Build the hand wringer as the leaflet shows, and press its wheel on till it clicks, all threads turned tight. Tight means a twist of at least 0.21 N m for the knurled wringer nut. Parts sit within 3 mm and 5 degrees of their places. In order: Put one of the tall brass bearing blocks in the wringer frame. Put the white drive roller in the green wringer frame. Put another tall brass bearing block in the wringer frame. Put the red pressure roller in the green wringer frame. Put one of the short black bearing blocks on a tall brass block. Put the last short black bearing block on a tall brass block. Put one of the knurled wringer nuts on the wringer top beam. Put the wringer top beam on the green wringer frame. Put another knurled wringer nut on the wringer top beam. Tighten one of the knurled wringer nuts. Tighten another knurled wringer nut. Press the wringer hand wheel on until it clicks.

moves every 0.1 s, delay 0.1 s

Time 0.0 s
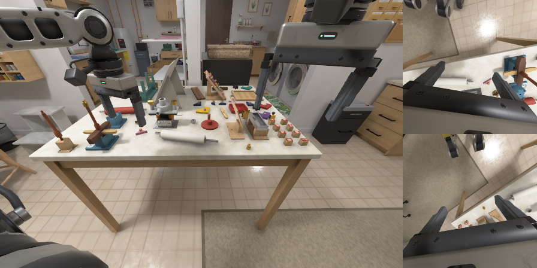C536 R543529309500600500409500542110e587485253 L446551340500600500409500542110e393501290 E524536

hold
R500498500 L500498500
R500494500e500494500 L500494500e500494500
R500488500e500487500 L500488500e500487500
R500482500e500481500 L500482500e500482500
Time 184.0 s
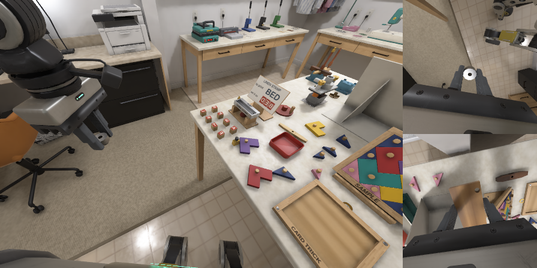C548 R680558277501600501413501450058e630526229 L446560300500600500492500400027e380517273 E504548

R443493507500492501500
R438502509499491502500
R434504510499491502500
R432503511500491501500
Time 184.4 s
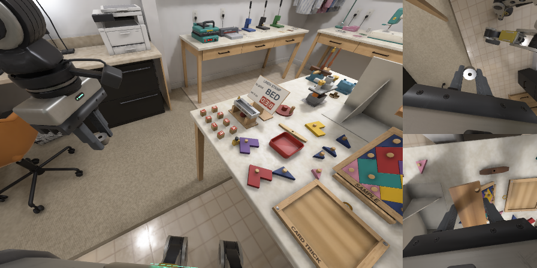C548 R655556281501600500419501441058e629531220 L446560300500600500492500400027e380517273 E504548

R432503510500491501500
R432504510500491502500e499504500
R432504510500491502500
R432503510500491502500
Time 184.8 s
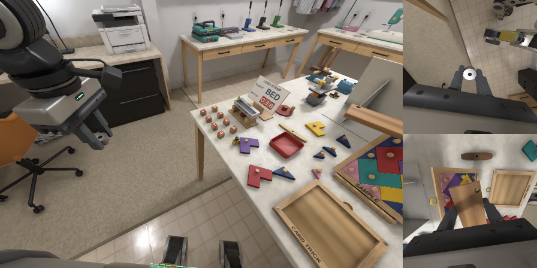C548 R626557285502600501427502431058e629532219 L446559300500600500492500400027e380517273 E504548

R432503509500491502500
R432504509500490502500
R432504510499490502500
R432504510499491502500
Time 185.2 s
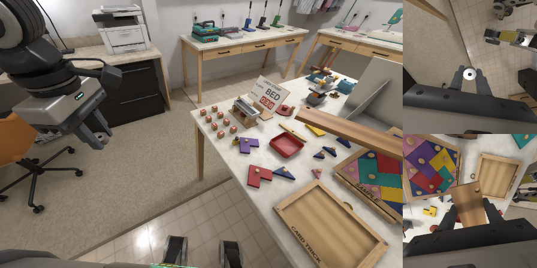C548 R598558289502600501437502422058e630526229 L446559300500600500492500400027e380517273 E504548

R433504509499491502500e495475542
R447503506499493503500e493472532
R469502503499496502500e493469515
R483501501500498502500e493471504
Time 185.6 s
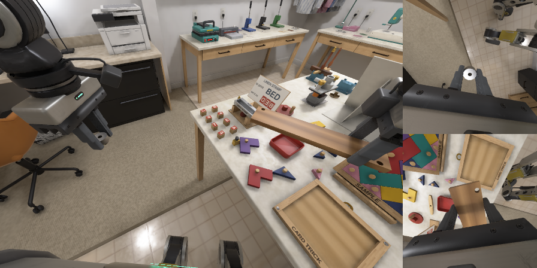C548 R578559293501600500444501417058e628514242 L446559300500600500492500400027e380516273 E504548

R487501501500498502500e493472501
R487501501500498501500e492474502
R488500502e491476504
R488500502500499500500e490478505
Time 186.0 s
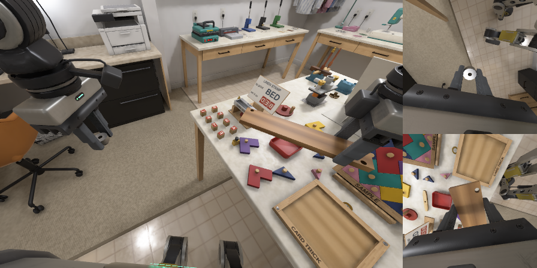C548 R572559293500600500446501416058e624503243 L446560300500600500492500400027e380517273 E504548

R487500502500498501500e489478506
R486500501500498501500e488479506
R486500502500498500500e487479508
R490500501e491487505
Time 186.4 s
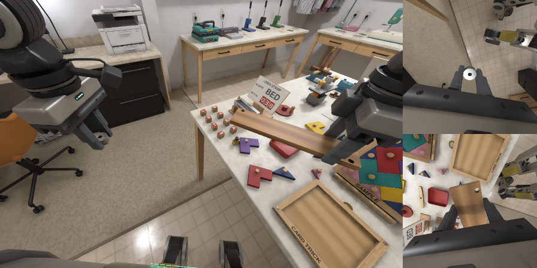C548 R566560294501600500449501414058e619493246 L446560300500600500492500400027e380517273 E504548

Re497495501
hold
hold
R500499501500500501500
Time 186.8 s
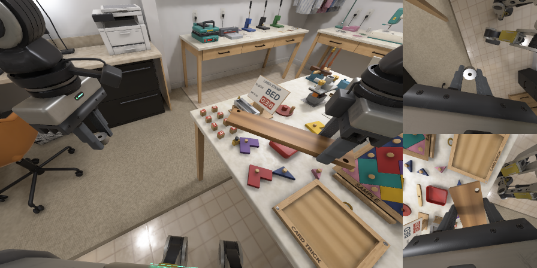C548 R565560294501600500449500414058e618492247 L446559300500600500492500400027e380517273 E504548

R500496501e501497499 L500496500e500495500
R500489500e500489500 L500489500e500488500
R500481500e500481500 L500481500e500481500
R500475500e500478499 L500476500e500477500
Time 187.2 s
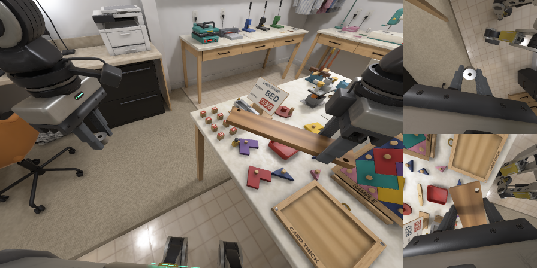C548 R565559294500600500449500414058e618492247 L446559300500600500492500400027e380516273 E504548

R500473500e500478498 L500473500e501476500
R500475500e500479499 L500475500e501478500
R500478500e500480500 L500479500e500479500
R500480500e500480500 L500480500e500480500
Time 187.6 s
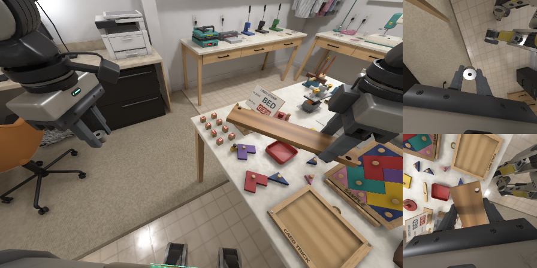C548 R565558294500600500449500414058e618491246 L446558300500600500492500400027e380516273 E504548

R500481500e500480500 L500480500e500480500
R500483499e501481501 L500483500e500481500
R500489499e501485502 L500490500e499485500
Re500493501
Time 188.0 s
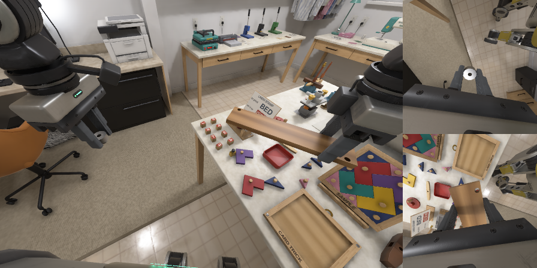C548 R565560294500600500449500414058e618492247 L446560300500600500492500400027e380517273 E504548

hold
hold
hold
hold
B500500502
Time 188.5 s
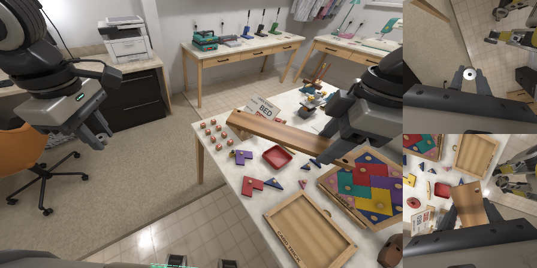C548 R565560294500600500449500414058e618492247 L446560300500600500492500400027e380517273 E504548

B500500510
B500500522
R499499501 B499500534
B499500545
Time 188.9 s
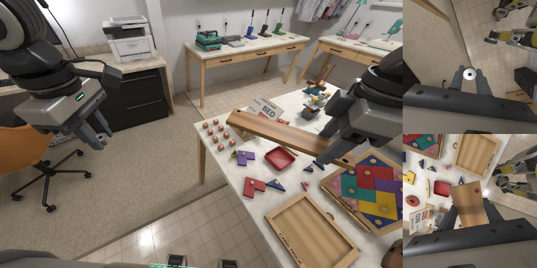C548 R565560294500600500449500414058e618492248 L446560300500600500492500400027e379517271 E504548

L499499499 B499500555
R499500500 B500500563
B500500569
B499500574
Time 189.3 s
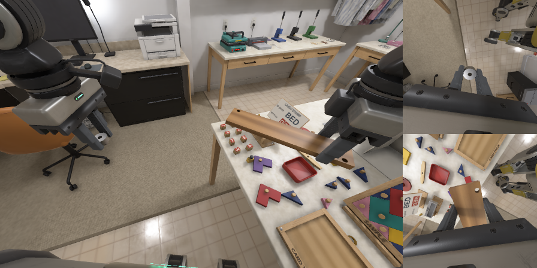C548 R565560294500600500449500414058e617492250 L445560300500600500492500400027e378517269 E504548

B499500577
B499500577
B499500575
L500500500 B499500572
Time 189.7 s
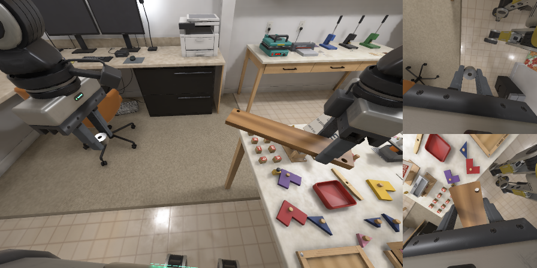C548 R565560294500600500449500414058e617492250 L445560300501600500492500400027e378517269 E504548

R500499500 B499500567
B499500560
B499500551
B500500541
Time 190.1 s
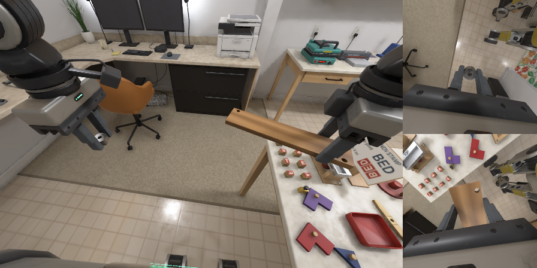C548 R565560294500600500449500414058e617492249 L445560300501600500492500400027e379517270 E504548

B500500529
L501500501 B500500517
R501500499 B501500507
B508500507
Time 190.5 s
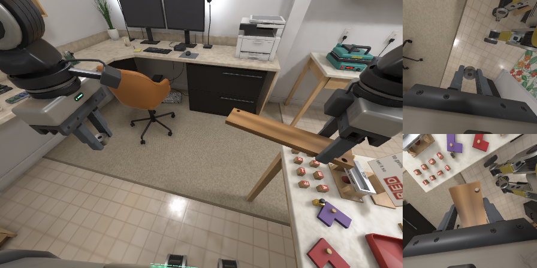C548 R565560294500600500449500414058e618492247 L446560300501600500492500400027e380517273 E504548

B520500514
B534500524
R499500503 B545501533
B553502540
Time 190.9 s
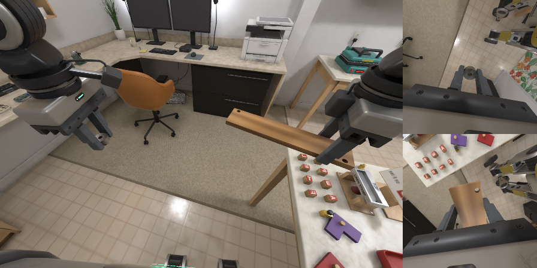C548 R565560294500600500449500414058e618492252 L446560300500600500492500400027e379517274 E504548

L499500500 B559503544
R499500501 B563503546
B564503547
B561502546
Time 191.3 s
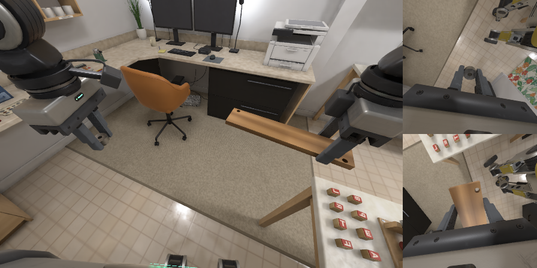C548 R565560294500600500449500414058e618492253 L445560300500600500492500400027e379517274 E504548

B556502542
B549502536
B539502529
R500499499 B528501521
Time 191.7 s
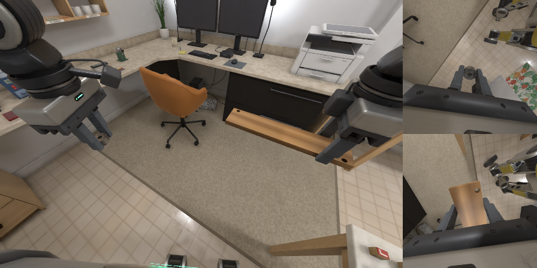C548 R565560294500600500449500414058e618492250 L445560300501600500492500400027e379517273 E504548

B515500512
L501499498 B505500503
B503500497
R500499498 B507500492
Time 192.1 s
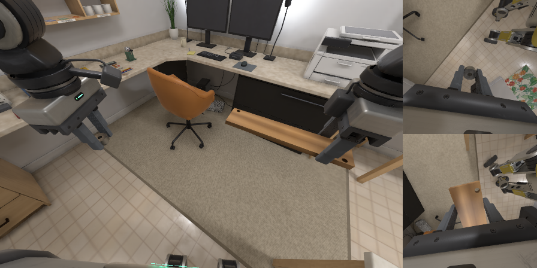C548 R565560294500600500449500414058e618492247 L446560300500600500492500400027e380517273 E504548

B513499487
B518499483
B522500479
L500500501 B527500474
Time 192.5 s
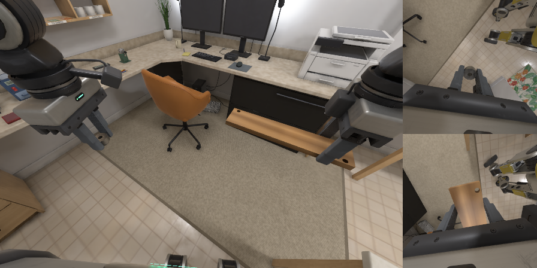C548 R565560294500600500449500414058e618492247 L446560300500600500492500400027e380517275 E504548

L500500501 B531499470
R501500501 B535499466
B538499462
B542498458
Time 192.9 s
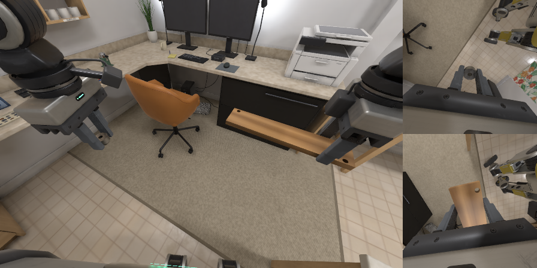C548 R565560294500600500449500414058e619492247 L446560300500600500492500400027e381517277 E504548

B546498454
L501500501 B550498451
B553497448
B556497445
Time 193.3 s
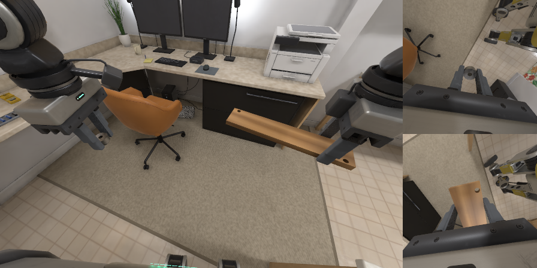C548 R565560294500600500449500414058e619492247 L446560300500600500492500400027e381517278 E504548

R501500500 B559497441
B562497438
B564496436
B566496435
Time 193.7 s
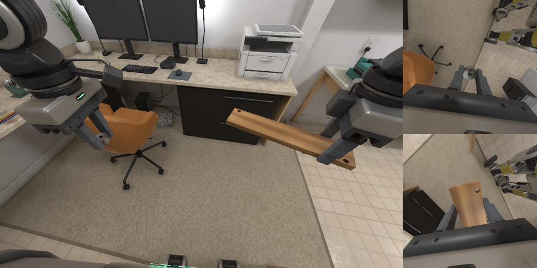C548 R566560294500600500449500414058e620492247 L446560300501600500492500400027e382517279 E504548

B568496432
B570495430
B572495429
B573495428
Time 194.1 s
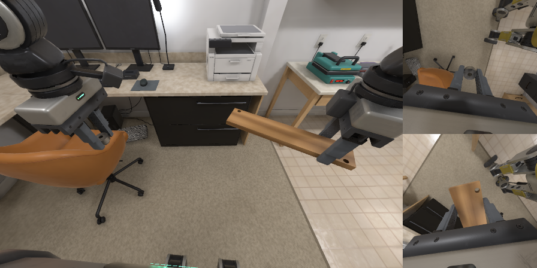C548 R566560294500600500449500414058e620492247 L446560300501600500492500400027e382517280 E504548

B574495427
B575495426
B575495425
B575495425
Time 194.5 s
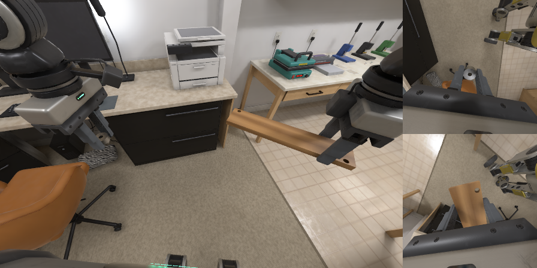C548 R566560294500600500449500414058e620492247 L446560300501600500492500400027e382517280 E504548

B575495425
B575495426
B574495427
B573495427
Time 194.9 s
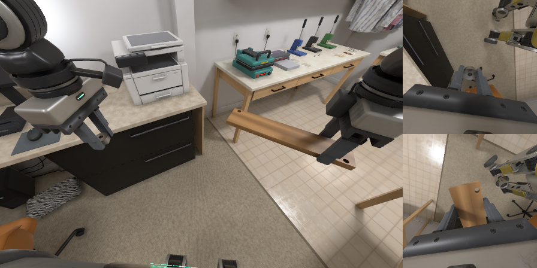C548 R566560294500600500449500414058e620492247 L446560300501600500492500400027e382517280 E504548

B572495428
B571495430
B569496432
B566496434
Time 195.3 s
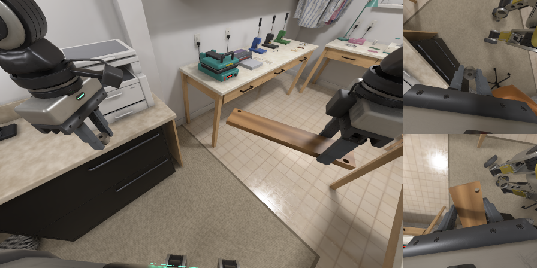C548 R566560294500600500449500414058e619492247 L446560300500600500492500400027e382517279 E504548

B564496436
B562496438
B560497441
B557497444
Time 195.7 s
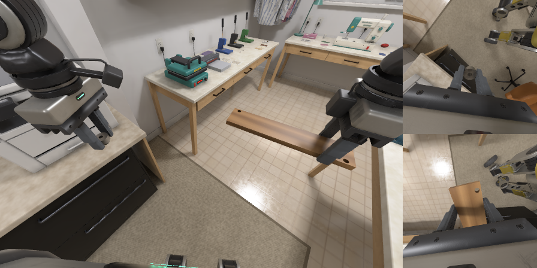C548 R566560294500600500449500414058e619492247 L446560300500600500492500400027e381517278 E504548

B553497447
B550498450
B546498454
B543499458
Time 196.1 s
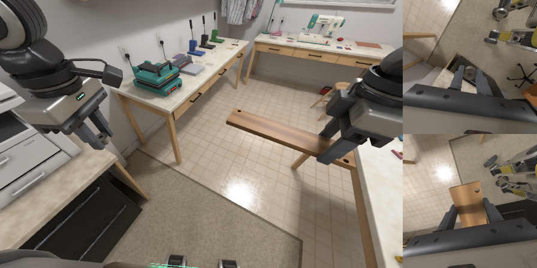C548 R566560294500600500449500414058e619492247 L446560300500600500492500400027e381517277 E504548

B539499461
B535499465
B531499469
B527499473
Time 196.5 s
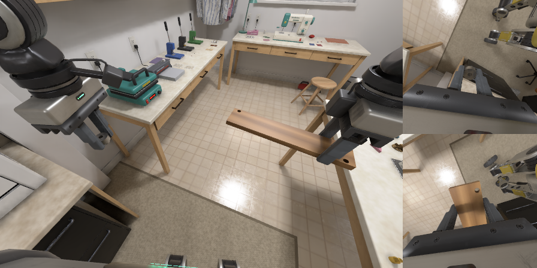C548 R566560294500600500449500414058e619492247 L446560300500600500492500400027e381517276 E504548

B523499478
R499499500 B518500482
L499500499 B513500487
B509500491
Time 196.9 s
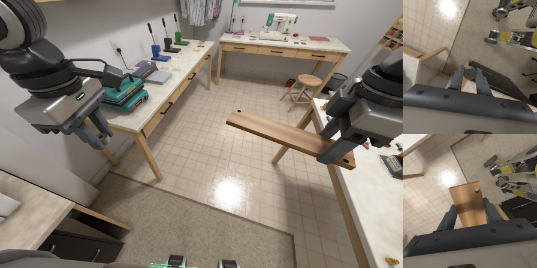C548 R565560294500600500449500414058e618492247 L446560300500600500492500400027e380517273 E504548

B505500496
R500500500
hold
L500499499
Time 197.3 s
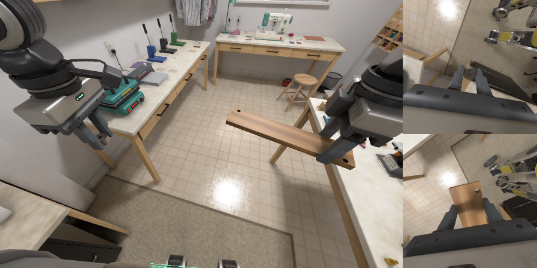C548 R565560294500600500449500414058e618492247 L446560300500600500492500400027e380517272 E504548

hold
hold
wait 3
B503500499
B507500498
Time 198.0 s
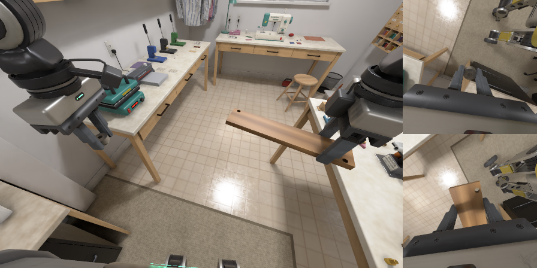C548 R565560294500600500449500414058e618492247 L446560300500600500492500400027e380517273 E504548

B511500497
B515500497
B518500496
B522500495
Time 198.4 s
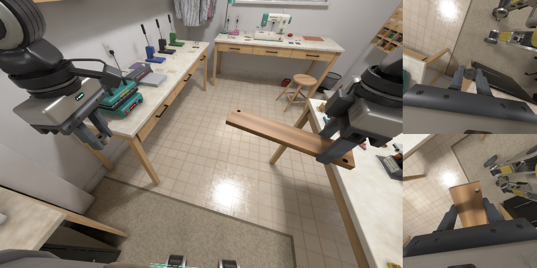C548 R565560294500600500449500414058e618492248 L446560300500600500492500400027e380517274 E504548

B525500494
B528500493
B531500492
B535499492
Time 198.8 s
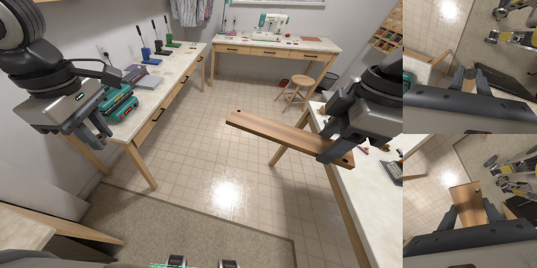C548 R565560294500600500449500414058e618492248 L446560300500600500492500400027e380517275 E504548

B538499491
B541500490
B544500489
B546500489
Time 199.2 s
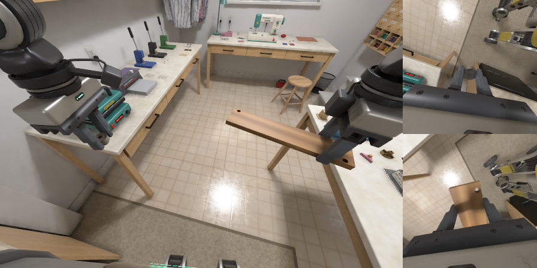C548 R565560294500600500449500414058e618492249 L446560300500600500492500400027e380517276 E504548

B549499488
B552499487
B555499487
B557499486
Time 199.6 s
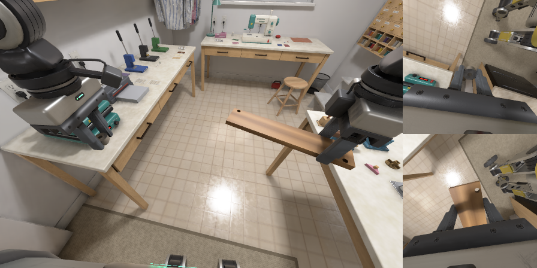C548 R565560294500600500449500414058e618492249 L446560300500600500492500400027e380517276 E504548

B560499485
B562500485
B564500485
B565499484
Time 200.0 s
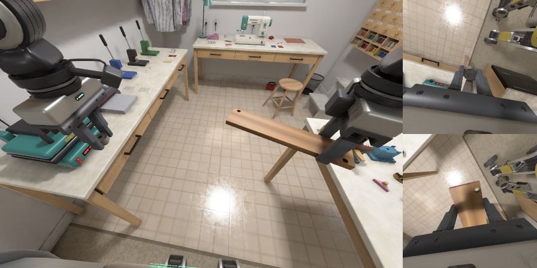C548 R565560294500600500449500414058e618492250 L446560300500600500492500400027e380517277 E504548

B567498484
B569499483
B571499483
B572499483
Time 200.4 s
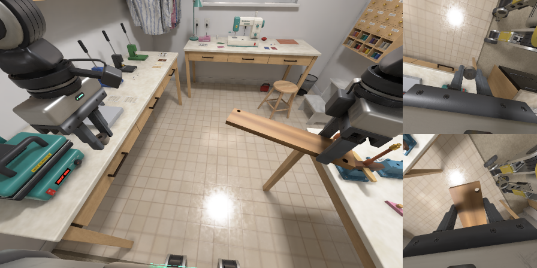C548 R565560294500600500449500414058e619492250 L446560300500600500492500400027e380517277 E504548

B573499482
B574499482
B575499482
B575498482
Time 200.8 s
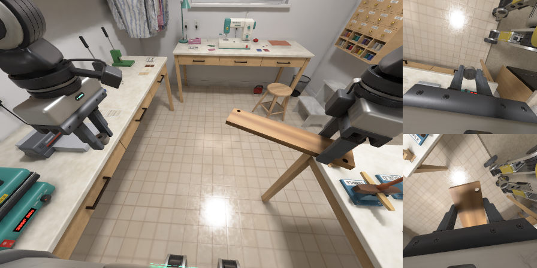C548 R565560294500600500449500414058e619492250 L446560300500600500492500400027e380517278 E504548

B576498481
B576499481
B577499481
B577499482
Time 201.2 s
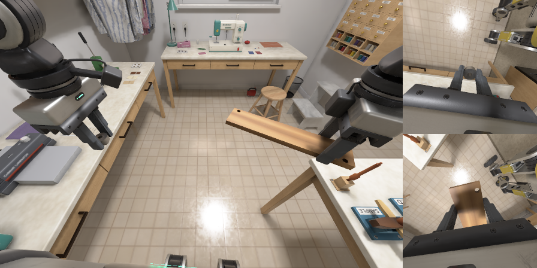C548 R565560294500600500449500414058e619492250 L446560300500600500492500400027e380517278 E504548

B576499482
B576499482
B575498481
B575498482
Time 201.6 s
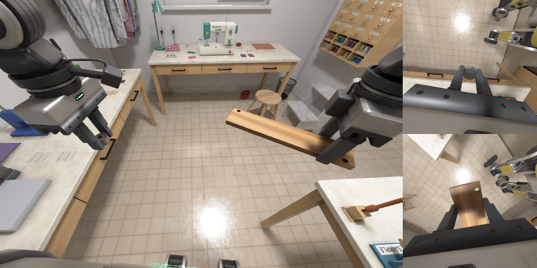C548 R565560294500600500449500414058e619492250 L446560300500600500492500400027e381517278 E504548

B574499482
B573499482
B572499482
B570499483
